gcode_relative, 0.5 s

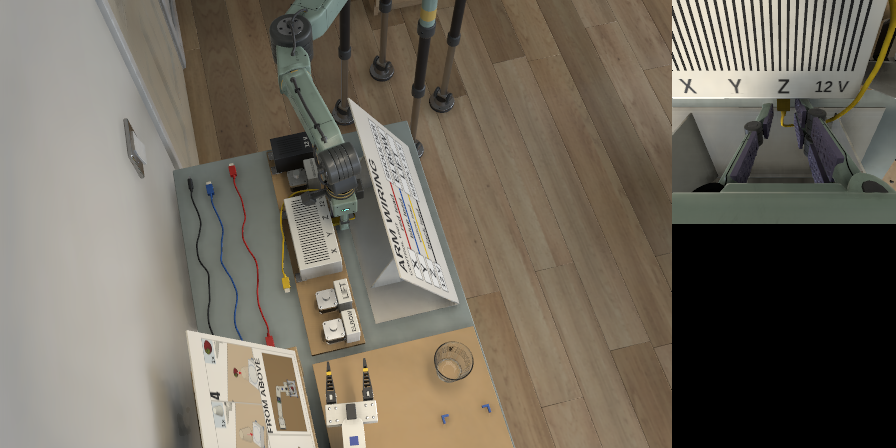R 807 316 63, -1 0 -100, -68 -73 0, 27. Base. Camera 1369 714 1504, -34 -25 -91, -55 83 -2

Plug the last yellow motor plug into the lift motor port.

G91 G1 X4.1 Y-38.8 Z56.7 A4.0 B2.4 C6.8 S27.1
